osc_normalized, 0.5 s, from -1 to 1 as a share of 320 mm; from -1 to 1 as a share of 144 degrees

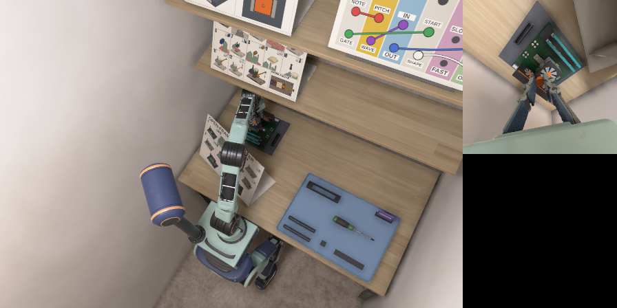R 592 171 154, 16 10 -98, -86 50 -9, 20. Base. Camera -139 -499 1800, 26 37 -89, 52 -83 -19

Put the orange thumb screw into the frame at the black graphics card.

[0.149, 0.332, -0.017, 0.023, 0.025, -0.090, 0.82, 0.000, 0.000, 0.000]
